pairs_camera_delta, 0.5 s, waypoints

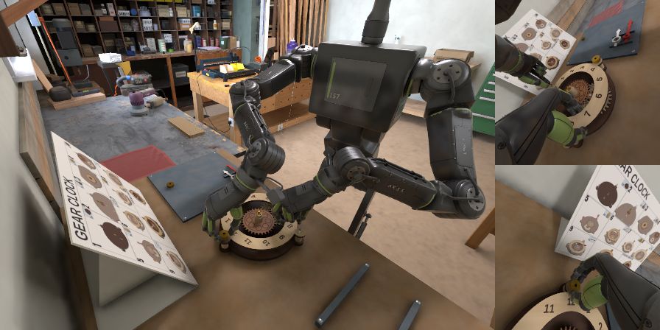R -57 168 567, -2 84 54, -95 15 -26, 17, tips 13 30 124, 24 61 126, 7 63 125, -10 43 56, -22 41 51. L 119 149 632, -4 84 54, 100 6 -2, 26, tips 15 -27 125, 24 -67 125, 6 -68 125, -10 -43 56, -22 -42 51. Base. Camera 1362, 2 -84 -54

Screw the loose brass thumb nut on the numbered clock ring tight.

R: position x=+1 y=+1 z=-1 rotation rx=-0.1 ry=+22.2 rz=+14.5 grip=-1 thumb thumb_x=+0 thumb_y=-1 thumb_z=+0 index index_x=+0 index_y=+1 index_z=+0 middle middle_x=+0 middle_y=+1 middle_z=+0 ring ring_x=+0 ring_y=+0 ring_z=+0 little little_x=+0 little_y=+0 little_z=+0 | L: position x=+1 y=+0 z=-1 rotation rx=+0.1 ry=-0.1 rz=+0.1 grip=-15 thumb thumb_x=+2 thumb_y=-17 thumb_z=-4 index index_x=-1 index_y=+9 index_z=-3 middle middle_x=+0 middle_y=+7 middle_z=-2 ring ring_x=+0 ring_y=+0 ring_z=+0 little little_x=+0 little_y=+0 little_z=+0 | base forward=+0 left=+0 turn_left=+0.0
